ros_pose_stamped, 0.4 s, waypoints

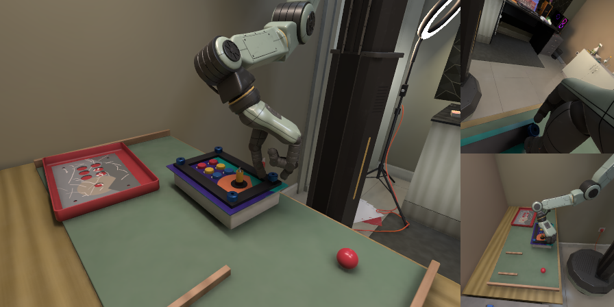R 410 401 897, 0 0 -100, -92 39 0, 16, tips 19 32 149, 20 81 150, 8 52 90, -13 48 80. Base. Camera 647 860 1166, -26 -87 -41, -96 27 3
pose: {position: {x: 0.4100, y: 0.4012, z: 0.8966}, orientation: {x: -0.552, y: 0.834, z: 0.000, w: 0.000}}
gripper: {position: 0.0159}
thumb: {thumb_x: 0.0195, thumb_y: 0.0316, thumb_z: 0.1487}
index: {index_x: 0.0201, index_y: 0.0810, index_z: 0.1499}
middle: {middle_x: 0.0080, middle_y: 0.0520, middle_z: 0.0896}
ring: {ring_x: -0.0134, ring_y: 0.0482, ring_z: 0.0798}
base: {forward: 0.0000, left: 0.0000, turn_left: 0.000}

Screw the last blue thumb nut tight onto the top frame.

pose: {position: {x: 0.4101, y: 0.4015, z: 0.8963}, orientation: {x: -0.536, y: 0.844, z: 0.000, w: 0.000}}
gripper: {position: 0.0053}
thumb: {thumb_x: 0.0195, thumb_y: 0.0392, thumb_z: 0.1487}
index: {index_x: 0.0214, index_y: 0.0736, index_z: 0.1500}
middle: {middle_x: 0.0079, middle_y: 0.0520, middle_z: 0.0895}
ring: {ring_x: -0.0134, ring_y: 0.0482, ring_z: 0.0799}
base: {forward: -0.0002, left: 0.0000, turn_left: 0.000}
